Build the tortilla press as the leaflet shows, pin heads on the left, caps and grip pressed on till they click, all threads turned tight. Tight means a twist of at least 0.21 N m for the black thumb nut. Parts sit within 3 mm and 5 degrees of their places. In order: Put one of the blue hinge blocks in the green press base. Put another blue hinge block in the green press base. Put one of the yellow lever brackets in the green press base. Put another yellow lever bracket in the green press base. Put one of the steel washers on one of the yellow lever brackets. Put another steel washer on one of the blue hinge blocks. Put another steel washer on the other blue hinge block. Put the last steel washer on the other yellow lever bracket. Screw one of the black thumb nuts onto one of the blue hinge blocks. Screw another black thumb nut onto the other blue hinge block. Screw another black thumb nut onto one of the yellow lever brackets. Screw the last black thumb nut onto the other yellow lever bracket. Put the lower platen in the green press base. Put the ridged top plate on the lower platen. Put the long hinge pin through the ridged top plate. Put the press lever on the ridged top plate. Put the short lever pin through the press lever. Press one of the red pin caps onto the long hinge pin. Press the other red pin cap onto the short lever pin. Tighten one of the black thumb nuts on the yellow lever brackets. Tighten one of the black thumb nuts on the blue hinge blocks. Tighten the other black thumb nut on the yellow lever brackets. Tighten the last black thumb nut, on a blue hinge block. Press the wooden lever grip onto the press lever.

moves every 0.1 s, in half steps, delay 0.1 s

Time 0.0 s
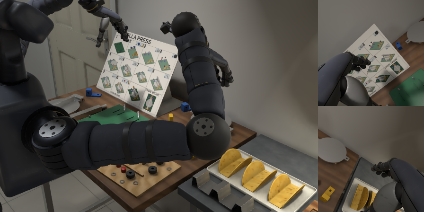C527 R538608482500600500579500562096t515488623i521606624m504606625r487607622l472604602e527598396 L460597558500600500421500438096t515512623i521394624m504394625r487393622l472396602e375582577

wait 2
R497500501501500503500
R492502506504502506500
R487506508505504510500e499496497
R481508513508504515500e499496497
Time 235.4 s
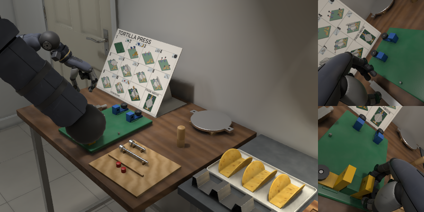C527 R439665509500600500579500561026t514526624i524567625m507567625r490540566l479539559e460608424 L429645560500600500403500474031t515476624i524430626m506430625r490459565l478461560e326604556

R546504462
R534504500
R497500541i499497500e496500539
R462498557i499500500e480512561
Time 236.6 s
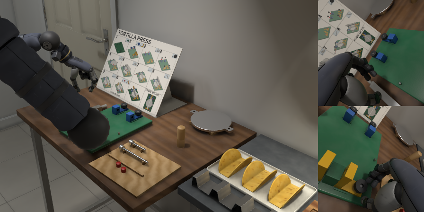C527 R446666503500600500579500561026t515526625i523568625m506567625r490540566l479539559e463605417 L429645559500600501403500474031t515476624i524430626m506430625r490459565l478461560e326604556

R455498534
R468498494t505506499
R502502456
R536500442t500501500
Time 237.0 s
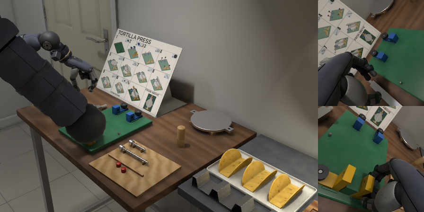C527 R439666509500600500579500561026t515526625i524567626m507567626r490540566l479539559e460607424 L429645560500600500403500474031t515476624i524430626m506430625r490459565l478461560e326604556

R543502464
R534502500
R499500542e498502539
R464500558e482514561
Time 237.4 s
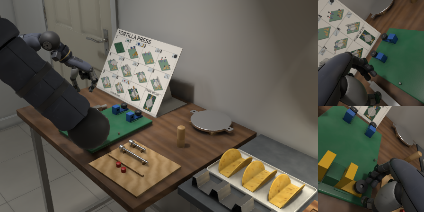C527 R446666503500600500579500561025t515527625i524567626m506567625r490540566l479539559e463605417 L429645559500600501403500474031t515476624i524430626m506430625r490459565l478461560e326604556

R453500533
R468498496t507506499
R501500458t502502500
R536500442
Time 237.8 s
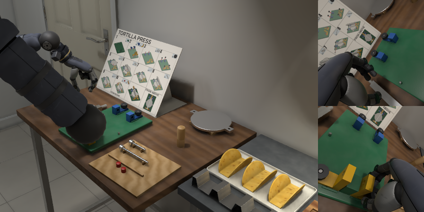C527 R439666509500600500579500561026t515526625i524567626m507568626r490540566l479539559e460607424 L429645560500600500403500474031t515476624i524430626m506430625r490459565l478461560e326604556

R544502462
R534502500e515486499
R497500541e495500541
R464500560e476514560
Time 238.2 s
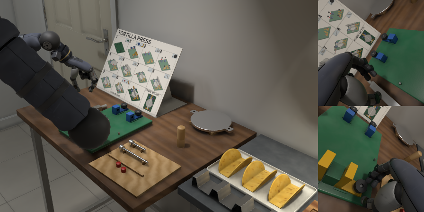C527 R446666503500600500579500561025t515527625i524567626m506567625r490540566l479539559e464605417 L429645559500600501403500474031t515476624i524430626m506430625r490459565l478461560e326604556

R453500533e476518536
R468498496t506506499
R502500456t501502499
R536500442
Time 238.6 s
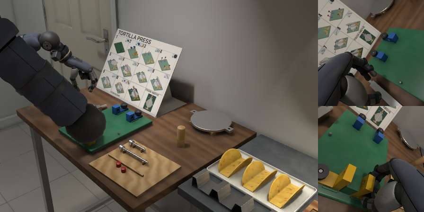C527 R439666509500600500579500561026t515526625i524567626m507567626r490540566l479539559e460607424 L429646560500600500403500474031t515476624i524430626m506430625r490459565l478461560e326604556

R545504464
R534504500
R497500541e498502539
R464498558
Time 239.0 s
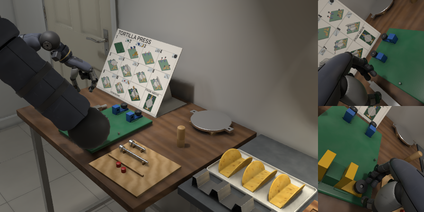C527 R446666503500600500579500561025t515527624i524567626m506567625r490540566l479539559e463605417 L429645559500600501403500474031t515476624i524430626m506430625r490459565l478461560e326604556

R455498534
R468498496t506506500
R502500456
R536500442t500501500
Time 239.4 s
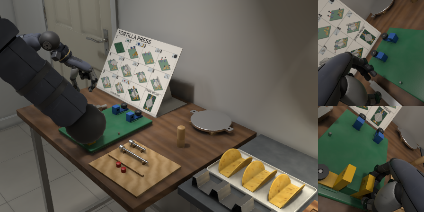C527 R439666509500600500579500561026t515526624i524567626m506567625r490540566l479539559e460607424 L429645560500600500403500474031t515476624i524430626m506430625r490459565l478461560e326604556

R543504464e526478464
R531504502
R497500541
R467498557
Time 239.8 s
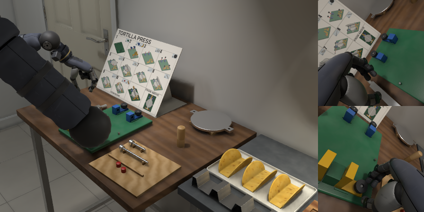C527 R446666503500600500579500561025t515527624i524567626m506567625r490540566l479539559e464604418 L429645559500600501403500474031t515476624i524430626m506430625r490459565l478461560e326604556

R472498527t503501500
R496498486t507506500
R507502473
Rt501503500
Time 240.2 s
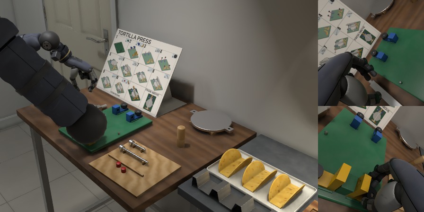C527 R442666508500600500579500561026t515525625i524567626m506567625r490540566l479539559e461606422 L429645560500600500403500474031t515476624i524430626m506430625r490459565l478461560e326604556

Rt500501500
hold
Rt499500500
hold
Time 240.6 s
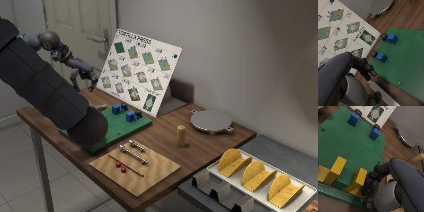C527 R442666506500600500579500561025t516527625i524567626m506567625r490540566l479539559e462606421 L429645559500600501403500474031t515476624i524430626m506430625r490459565l478461560e326604556

R498498499t499500499
R496498501
R487500506
R473500512e491506520
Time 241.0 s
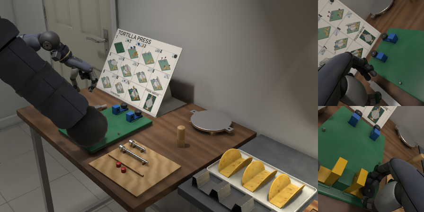C527 R442666506500600500579500561025t515527624i524567626m506567625r490540566l479539559e461606421 L429645559500600500403500474031t515476624i524430626m506430625r490459565l478461560e326604556

R482498498500498500500t500500501
R513500466
R536500459500500500500
R540502481m499493498
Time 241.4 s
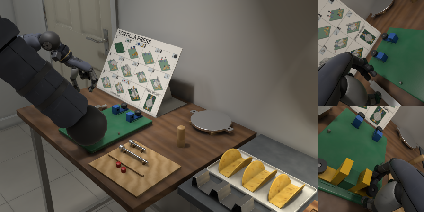C527 R440666506500600500579500562028t515527625i524567626m507572627r490540566l479539559e462606420 L429646560500600500403500474031t515476624i524430626m506430625r490459565l478461560e326604556

R517502518m500498499
R481500551m500501500e485510552
R459498548e479514552
R456498517t506504499e482512522
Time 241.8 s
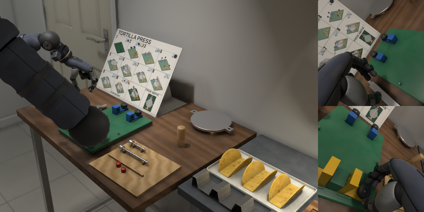C527 R444666507500600500579500561029t510523625i524567626m506566625r490540566l479539559e462606422 L430645559500600501403500474031t515476624i524430626m506430625r490459565l478461560e326604556

R483502475t503504499
R520500444t501501500
R544500449m500498500
R544502481t499499500m499493498
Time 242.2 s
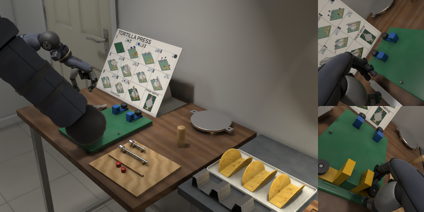C527 R440666506501600500579499562028t516527624i524567626m507573627r490540566l479539559e462606420 L429645560500600500403500474031t515476624i524430626m506430625r490459565l478461560e326604556

R516502522m500498500
R478500556e486510554
R457498549
R459498516t506505500
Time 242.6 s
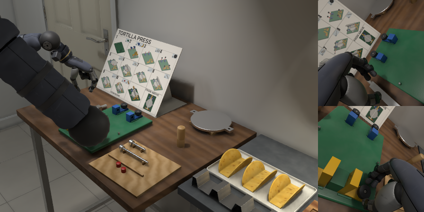C527 R444666507500600500579500561030t510522624i524567626m507567626r490540566l479539559e462606422 L429645559500600501403500474031t515476624i524430626m506430625r490459565l478461560e326604556

R486502472
R520500444t501501500
R544500449
R542502482m499493498e521480480
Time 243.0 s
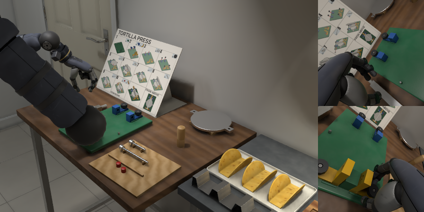C527 R440666506500600500579499561028t516527624i524567626m508573627r490540566l479539559e461606420 L429645560500600500403500474031t515476624i524430626m506430625r490459565l478461560e326604556

R517502520m499498499e506494521
R480500555e485512554
R457500549e475518551
R457498515t504505500m500501500
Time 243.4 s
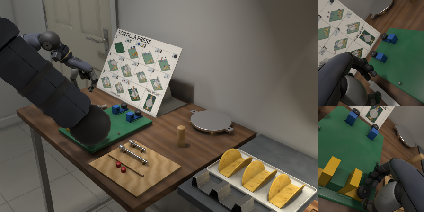C527 R444667507500600500579500561030t511522625i524567626m506566625r490540566l479539559e462605422 L429645559500600501403500474031t515476624i524430626m506430625r490459565l478461560e326604556

R484500472
R520500444t500501500
R543500451
R544502483m499492498
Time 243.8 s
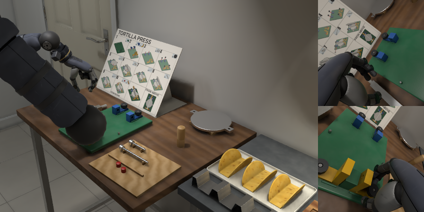C527 R440666506500600500579499562029t515527625i524567626m507573627r490540566l479539559e462606420 L429645560500600500403500474031t515476624i524430626m506430625r490459565l478461560e326604556

R519502519i498495499m500497500e506494519
R481500553m500499500e486510554
R467500544500480500500e496502537
R479498508502442501500t508504500i500501500e533470481
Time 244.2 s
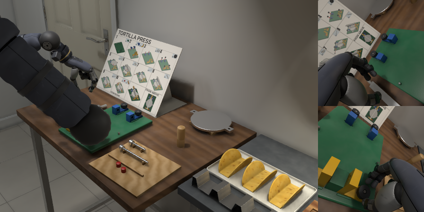C527 R444667507500600499579500561028t507523624i523566625m506566625r490540566l479539559e463605422 L429645559500600501403500474031t515476624i524430626m506430625r490459565l478461560e326604556

R503500478501418498500t506506499m500501500e560442450
R506500477500410500500t502503499e564430460
R506498489501428503500
R503498499501464503500t499501500
